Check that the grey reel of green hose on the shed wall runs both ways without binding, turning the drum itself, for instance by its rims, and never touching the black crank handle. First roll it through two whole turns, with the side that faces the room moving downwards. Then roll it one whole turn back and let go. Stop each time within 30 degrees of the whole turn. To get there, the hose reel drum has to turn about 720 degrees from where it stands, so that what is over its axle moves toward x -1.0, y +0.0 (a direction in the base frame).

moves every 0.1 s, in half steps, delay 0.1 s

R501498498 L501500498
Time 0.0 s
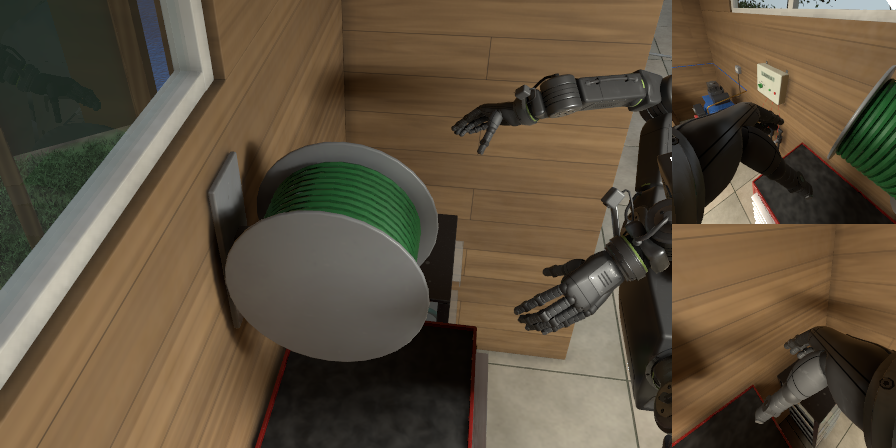C539 R564694551432567471464504593080t513490603i518589604m503590605r489590602l476588586e671685566 L566678422440568543558500581081t513510603i518411604m503411605r489410602l476412586e643661358

hold
Ri501500500r500491501l500498501
Rm501500500r500464495l502480506
Ri502500500m502500500r502447472l505455497
Rr502458456l506449473
Rr502482464l503470461
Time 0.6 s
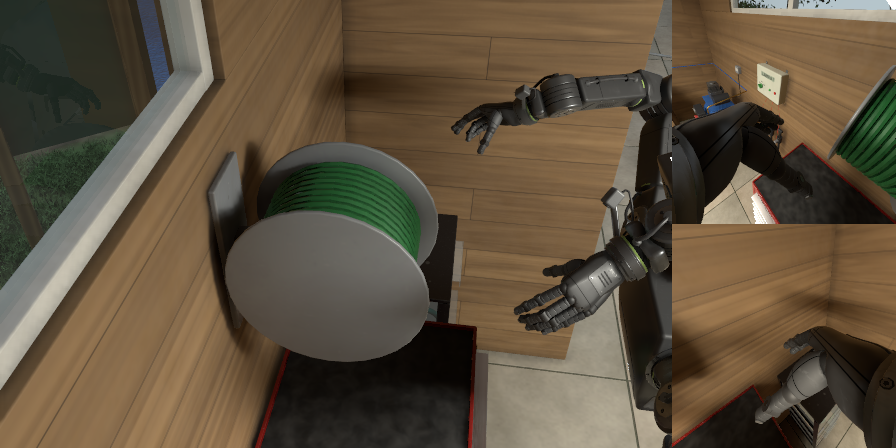C539 R564694551432567471464504593080t513490603i519589604m504590605r490551595l479564591e671685566 L565678422440568543558500581081t513510603i518411604m503411605r489410602l476412586e643661358

Rl502491469
Rl500500489
Ri500499500r500501496l500500496
R501498496502496506500t500506501i500491501m500494500 L501500496
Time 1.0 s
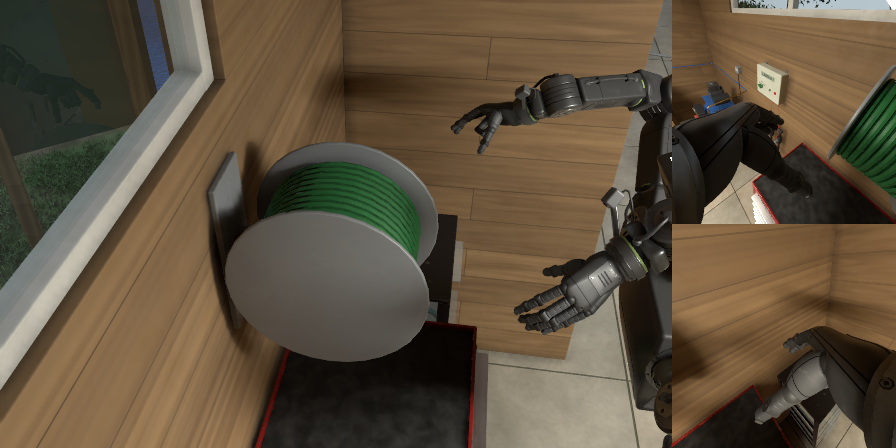C539 R564694551432567471464504593080t513489603i520589604m505590605r492533559l482532552e671685566 L566678422440568543558500581081t513510603i518411604m503411605r489410602l476412586e643661358

R502494491502492516500t500511501i500486501m500488500 L500500492
R501484481505482532500t500512501i500487500m500488500r500500499 L500500484
R499474467508470552500t500512500i500488500m500488500 L498498478
R493460444516456568500t500512500i500488500m500488500 L495498468
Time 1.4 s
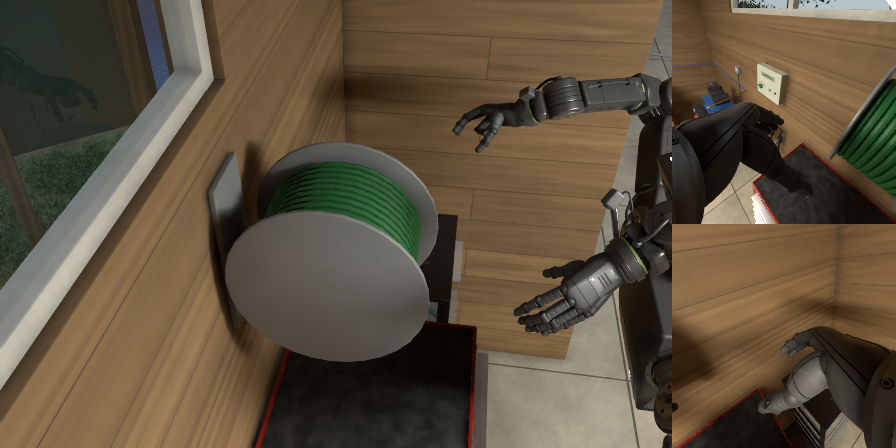C539 R564693550428562469460500592065t513500605i520575605m505579605r491534556l482533550e672689569 L565678421440568543558500581081t513510603i518411604m503411605r489410602l476412586e643661358

R484448419525444578500t500512500i500488500m500488500e458640553 L494500462
R474438395537438577500t500512500i500495500m500488500e405644547 L493502458
R465432379549438572500t500509500i500495500m500495500e342652535 L489502453e502524470
R458430368559442563500t500503500m500495500e298632513 L490500455e511524478
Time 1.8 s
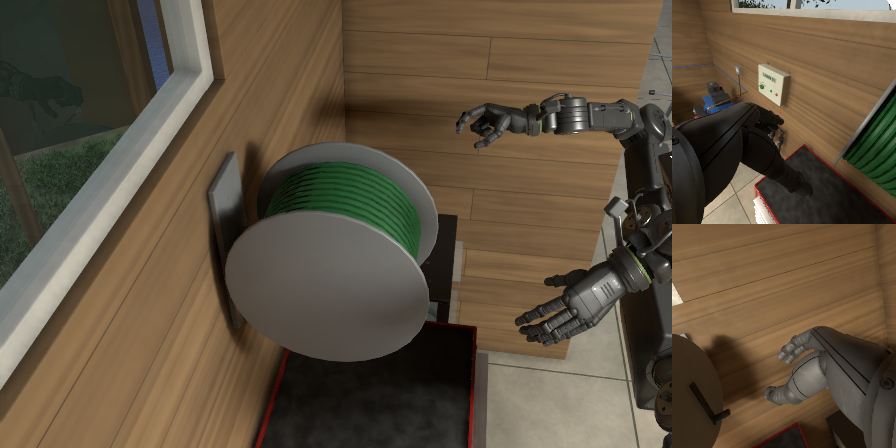C539 R562685539420535452442468575036t513514605i520562605m505564605r492534555l482532550e666713578 L565677416440568543558500581081t513510603i518411604m503411605r489410602l476412586e642665353

R452428362565448555500i500499500m500499500e289582487 L489500459e517520485
R448428355573454547500t500506499i500497499m500495499l501500499e302522467 L493500467e513514488
R449430352577460539500t500502500i500499500m500499500l501500500 L497500474e508510490
R451434352582466534500t500506499i500497500m500497499l500500499
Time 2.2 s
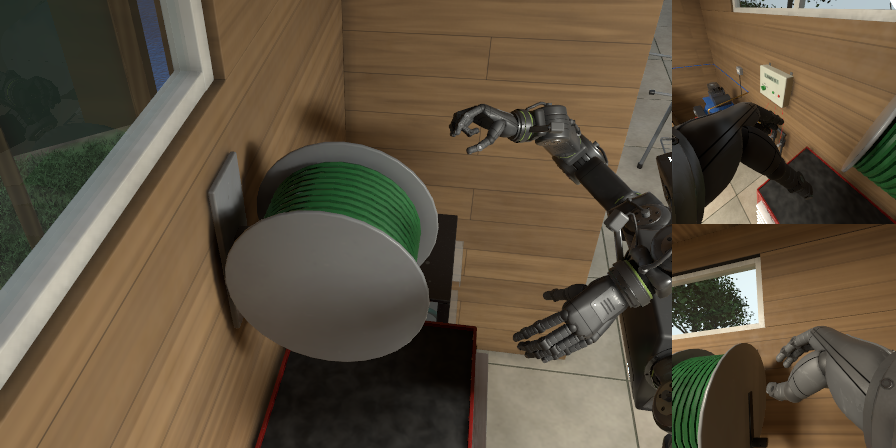C539 R554673517427530439441428536028t513519604i520559605m505560605r492534555l482532550e633729578 L562678410440568543558500581081t513510603i518411604m503411605r489410602l476412586e644668349

R451438352585470529500t500499500i500501500m500501500l500501500 L506498490
R447442351588476526500i500501500
R445448351592478525500
R441452350596482524500
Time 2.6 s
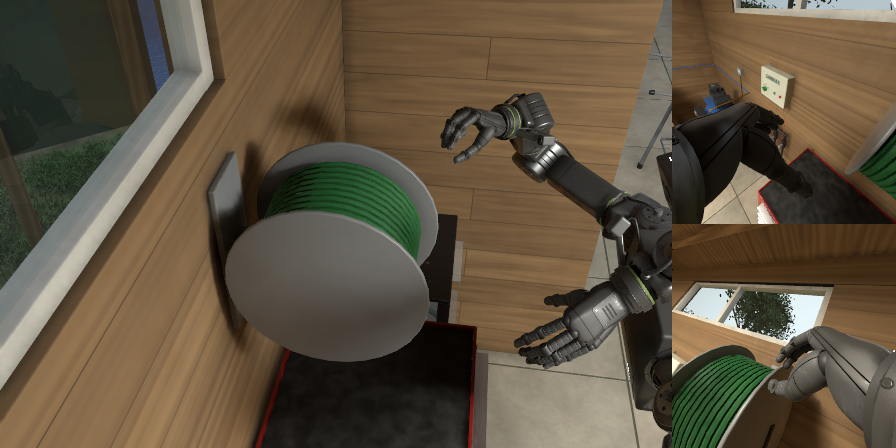C539 R545663492431547444452413486025t513521604i520559605m505559605r492534555l482533550e607717567 L562678408440568543558500581081t513510603i518411604m503411605r489410602l476412586e645669349

R441458350599484521500l500499500
R439464351601484522500
R437470351605486521500
R435480358605486521500e478380321
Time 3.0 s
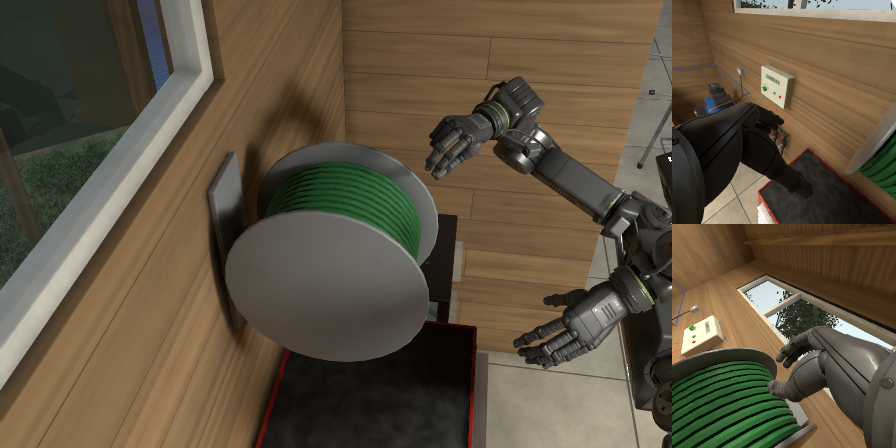C539 R534656468429563469467431436026t513520604i520559605m505559605r492534555l482533550e592696546 L562678408440568543558500581081t513510603i518411604m503411605r489410602l476412586e645669349

R431492369601486522500e495396313
R432506394590488519500e506426322
R431520421573490515500e510454346
R433530458551494511500e509478390
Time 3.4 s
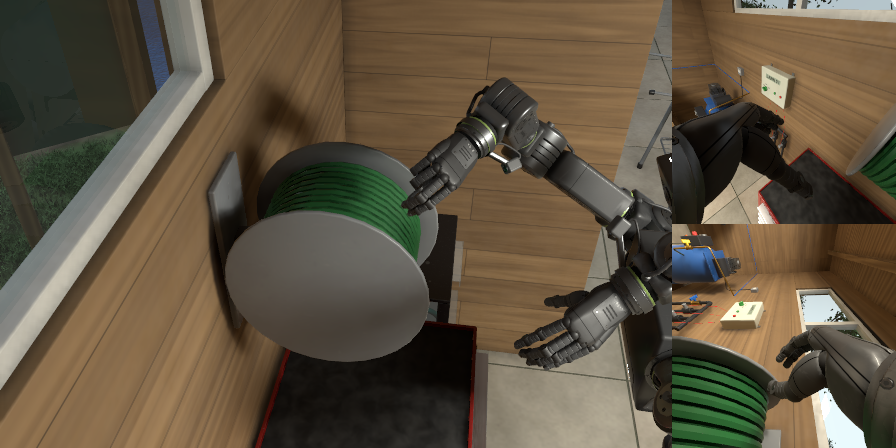C539 R521654446423564501479477405026t513520604i520559605m505559605r492534555l482532550e589678515 L562678407440568543558500581081t513510603i518411604m503411605r489410602l476412586e645669349

R437536490e502496439
R447536510t500504500i500496500m500496500e497506474
R457532516e495508489
R470522512t500504500i500495500m500496500e496504493
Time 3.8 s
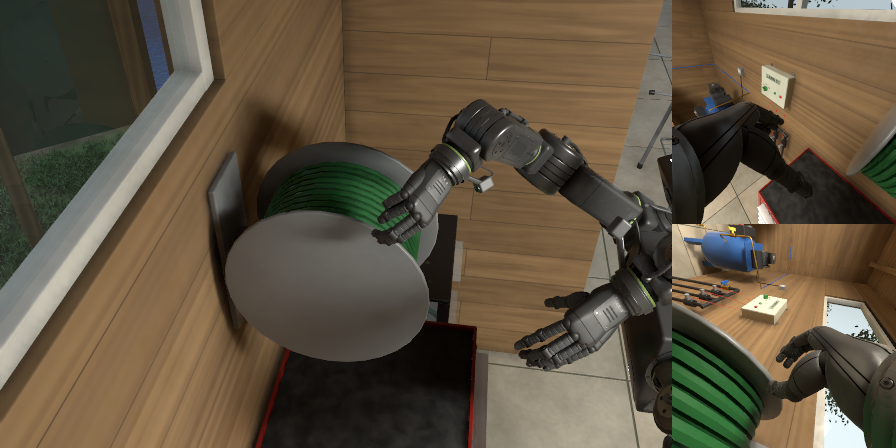C539 R510660440420559513482498402025t513521604i520558605m505558605r492534555l482532550e590676501 L562678407440568543558500581081t513510603i518411604m503411605r489410602l476412586e645669349

R481514507t500504500i500495500m500496500e498500494
Ri500495500m500496500
R499502502t500503500i500495500m500496500
Rt500499500i500495500m500496500
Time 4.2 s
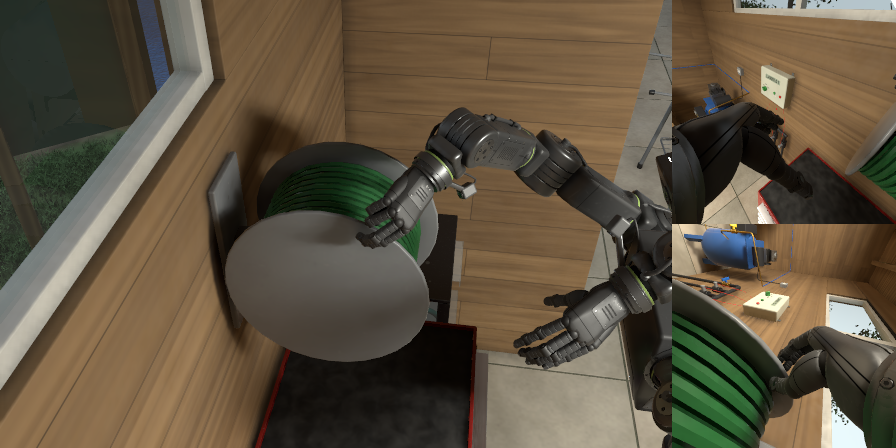C539 R505663442420558513482498402014t513525604i520552605m505553605r492534555l482532550e590676500 L562678407440568543558500581081t513510603i518411604m503411605r489410602l476412586e645669349

Ri500495500m500496500
Ri500495500m500495500
Ri500495500m500495500
Ri500496500m500495500
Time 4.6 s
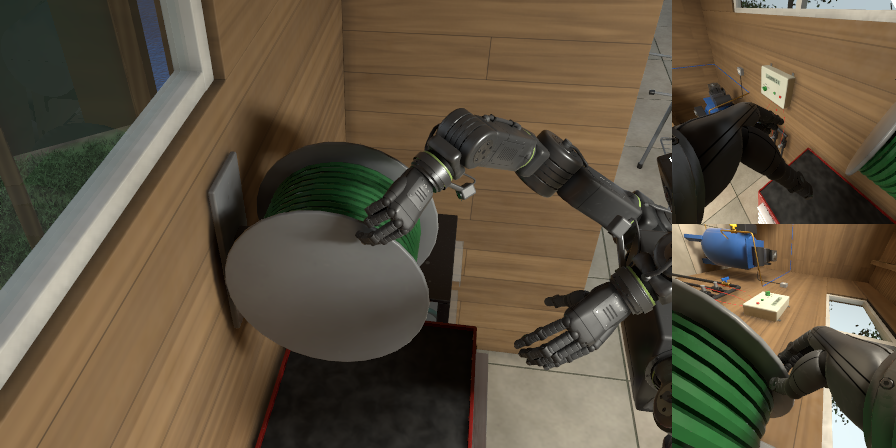C539 R505663442420558513482498402010t513524604i520546606m505548605r492534555l482532550e589676500 L562678407440568543558500581081t513510603i518411604m503411605r489410602l476412586e645669349

Rt500502500i500498500m500500499
R507498504t501513497i498494498m500496498r500500499 L507498504
R510496506t502524492i497489495m499491495r500500497l501500498 L507498504
Rt504532485i495484491m499487492 L507498504
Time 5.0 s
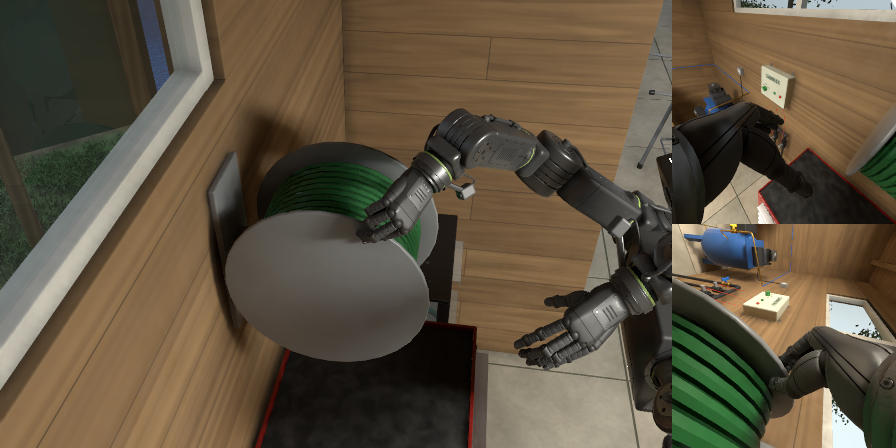C539 R505663442420558513482498402005t513525604i520543606m505544604r492534555l482532550e589676500 L562678407440568543558500581081t513510603i518411604m503411605r489410602l476412586e645669349

Rl501501498
Ri494482491m499486492r500500498l501500498
Rr500500498
Ri494482491m499486492r500500498l500500498
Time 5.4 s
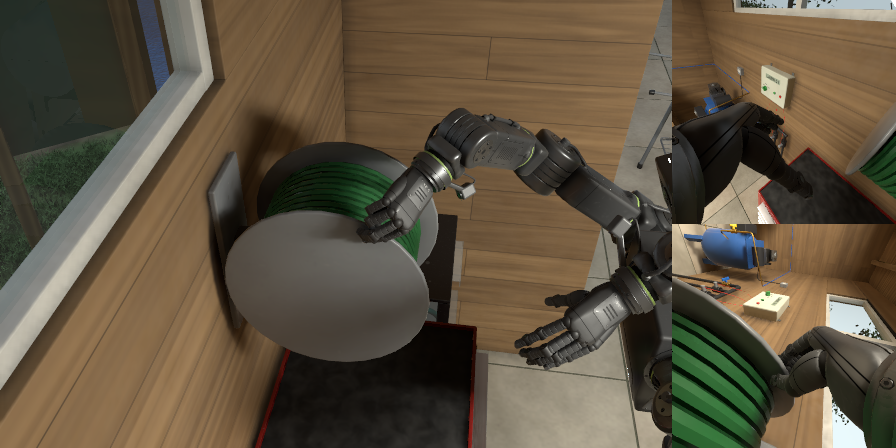C539 R505663442420559513482498402002t513528604i520543605m505543604r492534552l483533547e590676501 L562678407440568543558500581081t513510603i518411604m503411605r489410602l476412586e645669349

hold
R513498503501500504500r500500498l500500498
R521504502502500508500
R541518499505500517500
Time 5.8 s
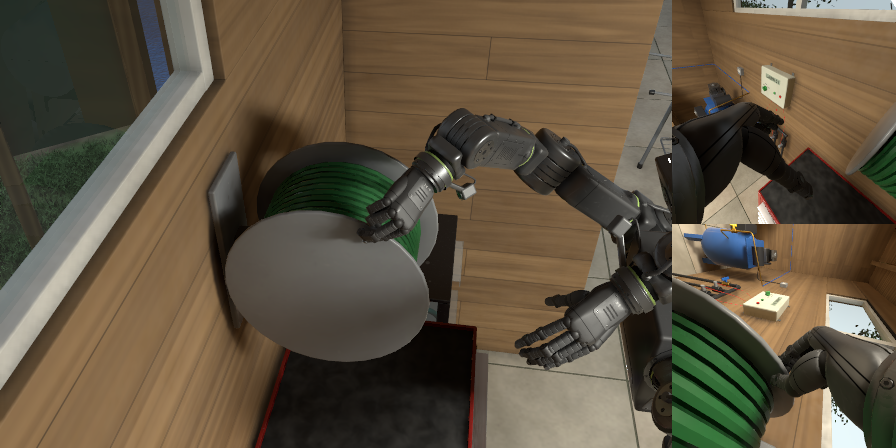C539 R506663442419558513482498402002t513528604i521542606m505543604r492534550l482533545e590676502 L562678407440568543558500581081t513510603i518411604m503411605r489410602l476412586e645669349

R565538495506500529500r500501498l500501499
R589570490510502545500
R602612487514500558500
R600648487516498568500
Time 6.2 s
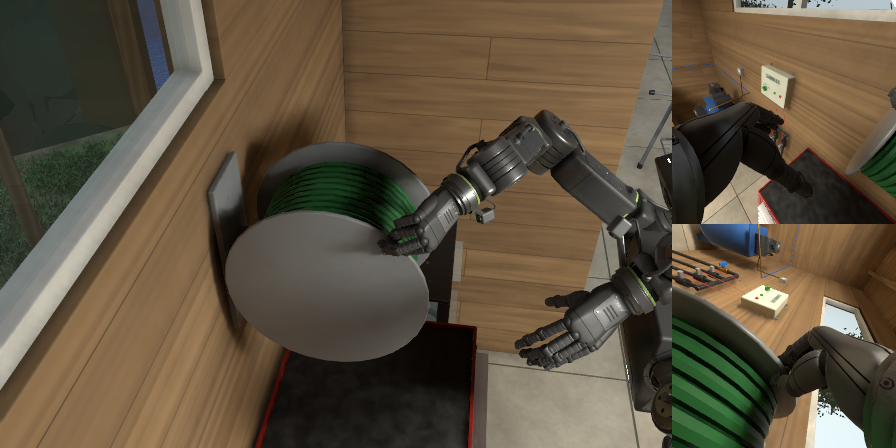C539 R515670440410540517481499402002t513528604i521543606m505543604r492534548l482534544e592674515 L563678407440568543558500581081t513510603i518411604m503411605r489410602l476412586e645669349

R581676493516496572500
R547686498514496575500
R514688505512496575500e420628497
R478684512513496577500e418664489
